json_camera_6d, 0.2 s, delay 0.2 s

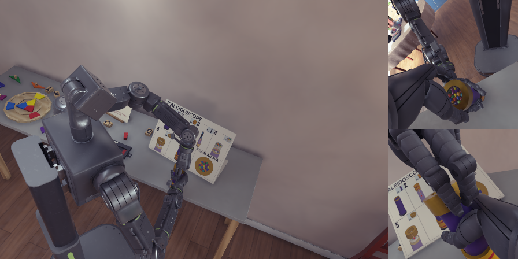R -90 204 1561, -45 -49 74, 89 -26 37, 11, tips 14 17 103, 17 45 103, 4 36 100, -9 42 101, -20 53 92. L -70 184 1495, -10 49 87, 21 -84 50, 64, tips 11 -1 105, 19 -78 105, 5 -77 105, -9 -35 48, -18 -35 43. Base. Camera 2128, 14 -68 -72
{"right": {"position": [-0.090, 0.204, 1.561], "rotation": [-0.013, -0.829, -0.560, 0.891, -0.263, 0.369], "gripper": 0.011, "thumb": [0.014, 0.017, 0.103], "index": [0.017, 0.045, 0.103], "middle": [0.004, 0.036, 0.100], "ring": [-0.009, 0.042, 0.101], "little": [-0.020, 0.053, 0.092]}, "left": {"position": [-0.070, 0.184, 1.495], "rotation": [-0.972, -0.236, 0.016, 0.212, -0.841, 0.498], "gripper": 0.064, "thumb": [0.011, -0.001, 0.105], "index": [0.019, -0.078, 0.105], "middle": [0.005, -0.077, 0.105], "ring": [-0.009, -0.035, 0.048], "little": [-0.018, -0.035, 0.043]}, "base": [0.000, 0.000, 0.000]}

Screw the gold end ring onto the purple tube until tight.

{"right": {"position": [-0.091, 0.208, 1.564], "rotation": [0.006, -0.832, -0.555, 0.890, -0.249, 0.383], "gripper": 0.000, "thumb": [0.013, 0.039, 0.099], "index": [0.017, 0.037, 0.101], "middle": [0.004, 0.036, 0.100], "ring": [-0.009, 0.038, 0.100], "little": [-0.034, 0.049, 0.091]}, "left": {"position": [-0.069, 0.183, 1.496], "rotation": [-0.659, 0.464, -0.593, -0.672, -0.717, 0.186], "gripper": 0.067, "thumb": [0.013, 0.000, 0.105], "index": [0.020, -0.079, 0.105], "middle": [0.005, -0.079, 0.105], "ring": [-0.009, -0.034, 0.054], "little": [-0.018, -0.032, 0.050]}, "base": [0.000, 0.000, 0.000]}
